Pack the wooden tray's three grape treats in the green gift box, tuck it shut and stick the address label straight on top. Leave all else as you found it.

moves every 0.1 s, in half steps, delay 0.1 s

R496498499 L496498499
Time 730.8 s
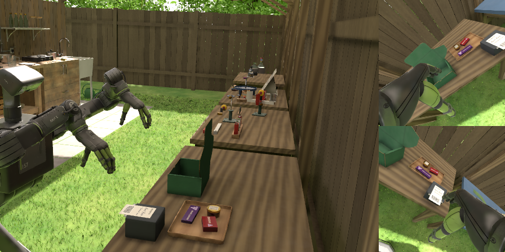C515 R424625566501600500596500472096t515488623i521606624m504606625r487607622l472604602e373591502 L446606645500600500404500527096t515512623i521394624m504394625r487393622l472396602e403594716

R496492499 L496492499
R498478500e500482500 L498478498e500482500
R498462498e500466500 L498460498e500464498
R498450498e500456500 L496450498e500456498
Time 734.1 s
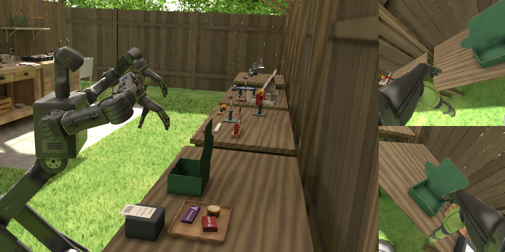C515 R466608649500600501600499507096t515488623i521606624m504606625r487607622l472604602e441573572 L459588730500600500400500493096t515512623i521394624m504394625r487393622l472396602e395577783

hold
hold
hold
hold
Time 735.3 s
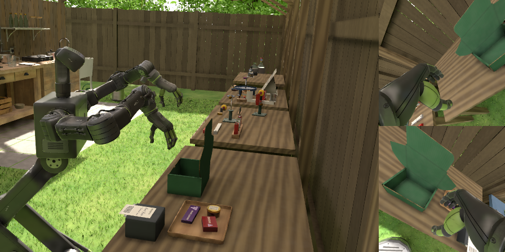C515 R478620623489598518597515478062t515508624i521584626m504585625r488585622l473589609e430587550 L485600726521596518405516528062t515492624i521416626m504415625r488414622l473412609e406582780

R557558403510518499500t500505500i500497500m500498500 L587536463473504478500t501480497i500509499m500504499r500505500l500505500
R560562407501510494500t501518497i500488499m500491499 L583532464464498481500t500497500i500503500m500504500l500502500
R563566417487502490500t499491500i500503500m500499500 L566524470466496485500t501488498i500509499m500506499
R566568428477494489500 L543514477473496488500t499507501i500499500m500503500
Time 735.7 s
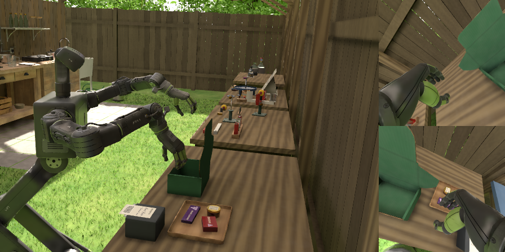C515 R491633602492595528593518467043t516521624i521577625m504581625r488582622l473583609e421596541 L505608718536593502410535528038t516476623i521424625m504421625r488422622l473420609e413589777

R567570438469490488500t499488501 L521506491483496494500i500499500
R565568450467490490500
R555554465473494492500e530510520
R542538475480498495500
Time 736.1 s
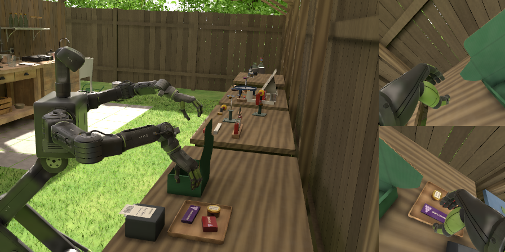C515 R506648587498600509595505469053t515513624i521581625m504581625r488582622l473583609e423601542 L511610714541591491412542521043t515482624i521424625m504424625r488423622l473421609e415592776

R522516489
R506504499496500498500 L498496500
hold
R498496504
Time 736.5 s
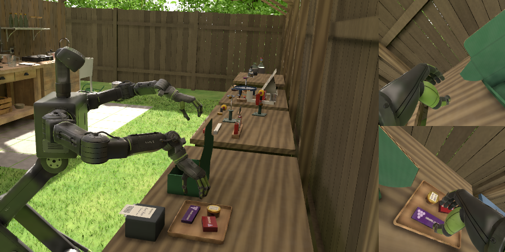C515 R512654583499600500595501470053t515513624i521581625m504581625r488582622l473583609e426602545 L512610714541591490412542521044t515483624i521424625m504424625r488423622l473421609e415593776

hold
hold
R498496502
R498494504 L496496501
hold
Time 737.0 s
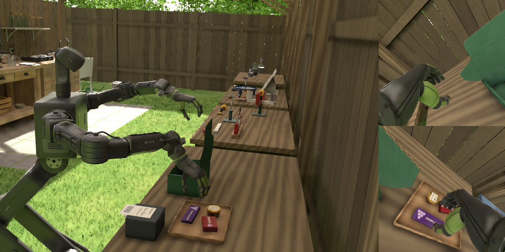C515 R512654583500600500595500470053t515513624i521581625m504581625r488582622l473583609e426602545 L512610714541591490412542521044t515483624i521424625m504424625r488423622l473421609e415593776

hold
hold
R494520497
R491542493500498500500
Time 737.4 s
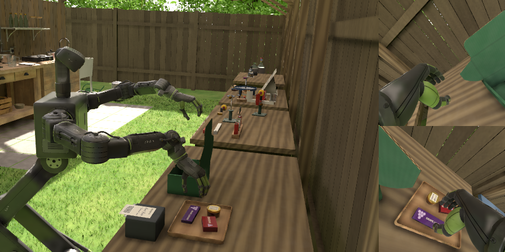C515 R512653584500600500595500470053t515513624i521581625m504581625r488582622l473583609e426602545 L511610714541591490412542521044t515483624i521424625m504424625r488423622l473421609e415592776

R489562493
R491566493500498500500
R494564497 L498498500
R498552500
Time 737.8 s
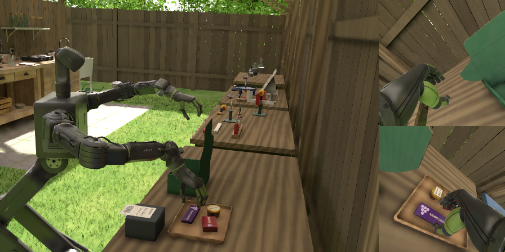C515 R511665582500600500596500471053t515513624i521581625m504581625r488582622l473583609e425606544 L511610714541591490412542521044t515483624i521424625m504424625r488423622l473421609e415592776

R498538502e507510507
R498524500
R498508500
hold
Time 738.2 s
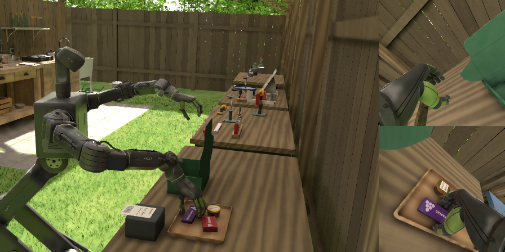C515 R511674582500600500596500471053t515513624i521581625m504581625r488581622l473583609e426609545 L511610714541591490412542521044t515483624i521424625m504424625r488423622l473421609e415593776

hold
R498502500
Rt500506500i500495500m500496500r500495500l500494500
R498500500
R498496500m500496500r500495500l500495500
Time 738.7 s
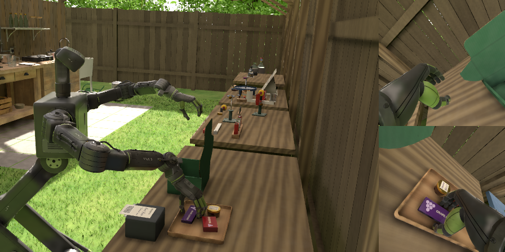C515 R511674582500600500596500471052t515514624i521580625m504580625r488580622l473582609e426609545 L511610714541591490412542521044t515483624i521424625m504424625r488423622l473421609e415593776

Rt500504500i500495500m500496500r500495500l500495500
Rt500503500i500495500m500496500r500495500l500495500
Rt500503500i500496500m500496500r500495500l500495500
Rt500498500i500496500m500496500r500501500l500495500
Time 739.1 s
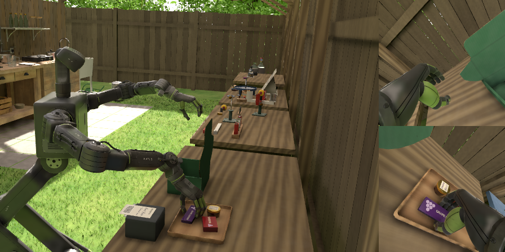C515 R511674582500600500596500471041t515519624i521575625m504575625r488574622l473575609e426609545 L511610714541591490412542521044t515483624i521424625m504424625r488423622l473421609e415593776

Ri500501500m500496500r500501500l500495500
Rt500501500i500501500m500501500r500499500l500499500
Rt501509499i500498500m500501500r500499500
Rt501514498i500494499m500500499r500498500
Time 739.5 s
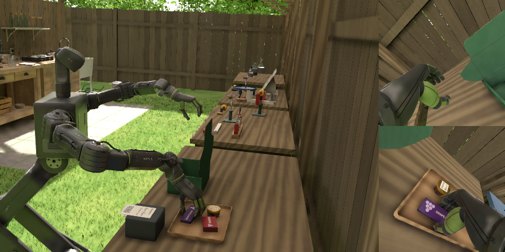C515 R511674582500600500596500471041t515517624i521574625m504572625r488573622l473569609e426609545 L511610714541591490412542521044t515483624i521424625m504424625r488423622l473421609e415593776

Rt501514498i500493499m500497499r500498499
R498492500t500511498m500496499r500497499
R498470500t500511498i500492499m500495499l500499500
R498440502
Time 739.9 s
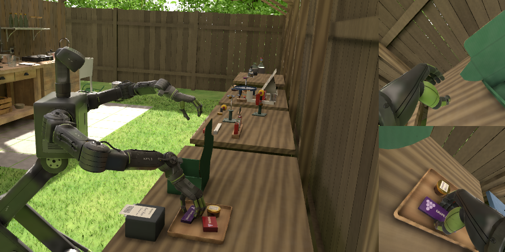C515 R511674582500600500596500471037t515521624i521573625m504573625r488572621l473571609e426609545 L511610714541591490412542521044t515483624i521424625m504424625r488423622l473421609e415593776

R498414504t500512498
R495400509
R484404528e504464501
R471416549e511466509
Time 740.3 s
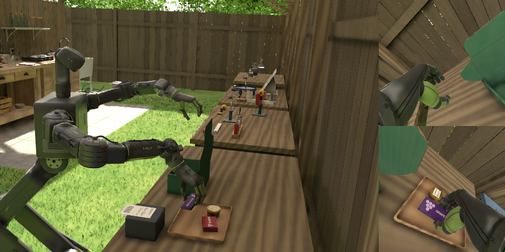C515 R510658583500600500596500471037t515521624i521572625m504572625r488572621l473570609e424604544 L511610714541591490412542521044t515483624i521424625m504424625r488423622l473421609e415593776

R460440572e516476514
R454466587e523486521
R459482596e534488533
R469490603 Le500496500
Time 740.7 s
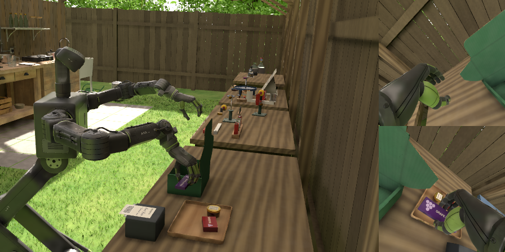C515 R503645596500600500596500471037t515521624i521572625m504572625r488572621l473570609e427599546 L511610714541591490412542521044t515483624i521424625m504424625r488423622l473421609e415593776

R484496605e557498562
R500498607500500500500e561500574
R513506604
R523502602
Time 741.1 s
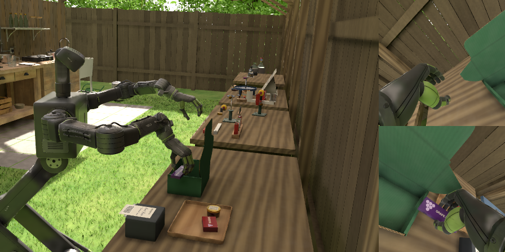C515 R499645619500600500596500471037t515521624i521572625m504572625r488572621l473570609e438597558 L511610714541591491412542521044t515483624i521424625m504424625r488423622l473421609e415592776

R525506600
R525506600
R525504600e536500599
R524504596
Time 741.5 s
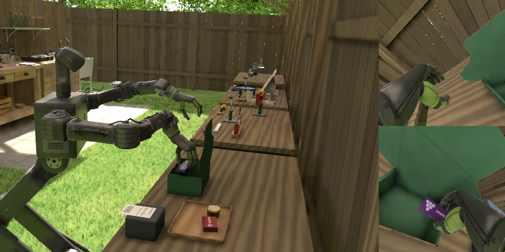C515 R505646641499600500596501471037t515521624i521572625m504572625r488572621l473570609e448598578 L511610715541591490412542521044t515483624i521424625m504424625r488423622l473421609e415592776

R520502577
R514502560
R506500531
hold
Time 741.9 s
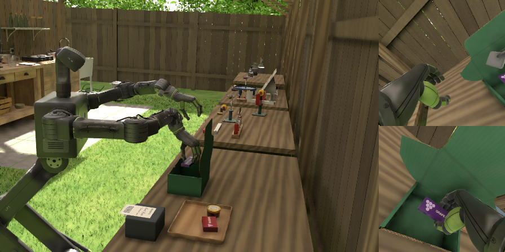C515 R509647659499600500596501471037t515521624i521572625m504572625r488572621l473570609e453599595 L511610715541591490412542521044t515483624i521424625m504424625r488423622l473421609e415592776

R499498496
hold
R498502498t499512498m500497500
R499524494500502498500
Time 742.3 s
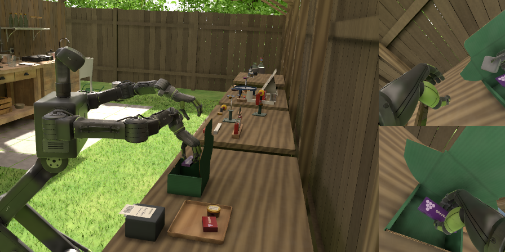C515 R510648660500600500596500471037t515521624i521572625m504572625r488572621l473570609e453599597 L511610715541591490412542521044t515483624i521424625m504424625r488423622l473421609e415592776

R497548490500504498500
R497570490e500532500
R497580494
R496580498
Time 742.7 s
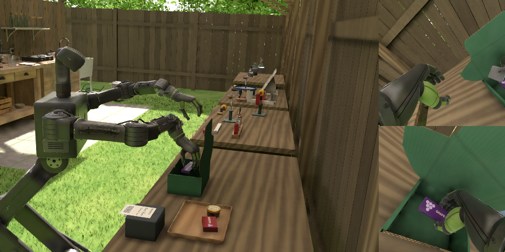C515 R510657659500600500595500469037t515520624i521572625m504572625r488572621l473570609e453604596 L511610715541591490412542521044t515483624i521424625m504424625r488423622l473421609e415592776

R498568500
R498552500
R498532498
R498514498
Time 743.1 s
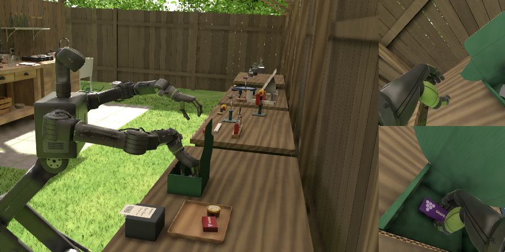C515 R510673659500600500595500470037t515520624i521572625m504572625r488572621l473570609e452612597 L511610715541591490412542521044t515483624i521424625m504424625r488423622l473421609e415592776

hold
hold
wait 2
R497498496
hold
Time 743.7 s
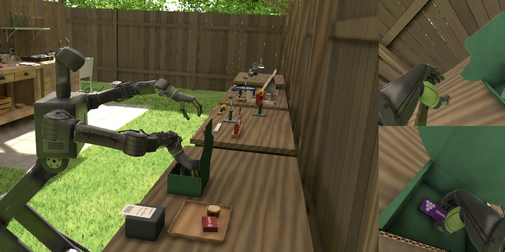C515 R510675659500600500595500470037t515521624i521572625m504572625r488572621l473570609e452613597 L511610715541591490412542521044t515483624i521424625m504424625r488423622l473421609e415592776

R499498496
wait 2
R499500496t500509498i499495499r500499500
R499502496t500503500i500498500m500499500
Rt500499500i500501500m500501500r500501500l500501500
R498496498t500497500i500503500m500504500r500503500l500504500
R498472498t500495500i500506500m500506500r500506500l500506500
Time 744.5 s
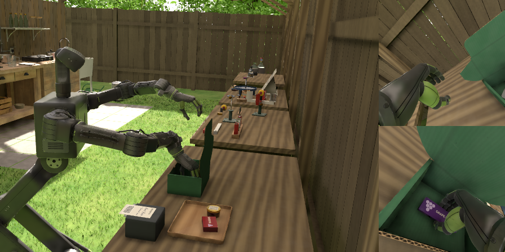C515 R510675658501600500595499470039t515519625i521573626m504573625r487572621l473570609e452613597 L511610715541591490412542521044t515483624i521424625m504424625r488423622l473421609e415592776

R498438500t500486500i500515500m500514500r500514500l501516501e503464494
R498408500t500489500i500512500m500511500e505444495
R497394496
R487398476t500499500i500501500l500504499
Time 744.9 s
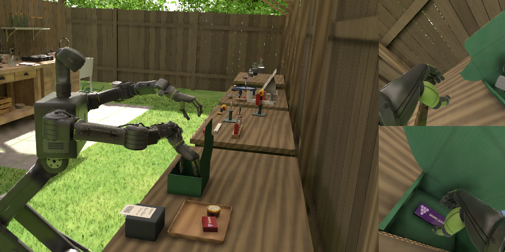C515 R510661658501600500595499469064t514507625i521586626m504586625r487586622l473587610e453606596 L511610715541591490412542521044t515483624i521424625m504424625r488423622l473421609e415592776

R478410455500498500500
R463444425500496500500
R454476405500494502500
R455492395500494502500e461494394
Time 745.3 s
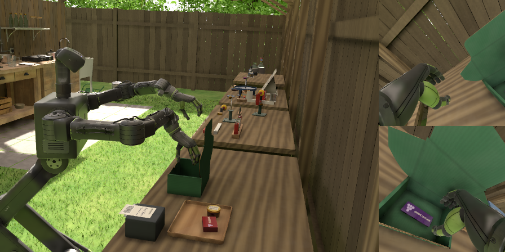C515 R504646647501600500596499471065t514507625i521587626m504587625r487587621l473589609e451598585 L511610715541591490412542521044t515483624i521424625m504424625r488423622l473421609e415593776

R460494392500494500500e453494397
R466498391500494500500e444498400
R472502389500494502500
R484502387500494502500
